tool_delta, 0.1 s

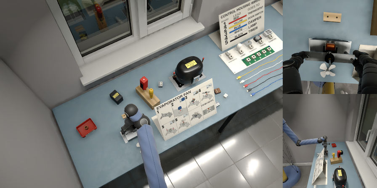R -112 1547 534, 1 100 -1, 87 0 49, 144, tips 0 -85 177, 15 82 178, -15 82 179. Base. Camera 1642, -4 89 45, 100 4 0

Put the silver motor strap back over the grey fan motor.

R500500504500500500485t500518504i500486503m500487503 B500500500
